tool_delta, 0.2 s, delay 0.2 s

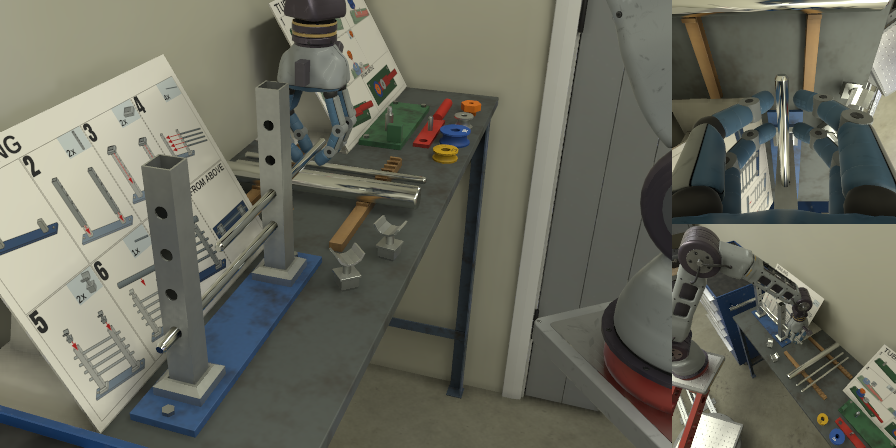R -31 400 969, -2 100 -4, 94 1 -34, 17, tips 19 -16 146, 18 17 147, -18 16 146, -18 -17 147. Base. Camera 539, 0 47 88, 100 0 0

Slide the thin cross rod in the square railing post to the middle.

R544499502500483500499t500500500i500500500m500500500r500500500 B500500500
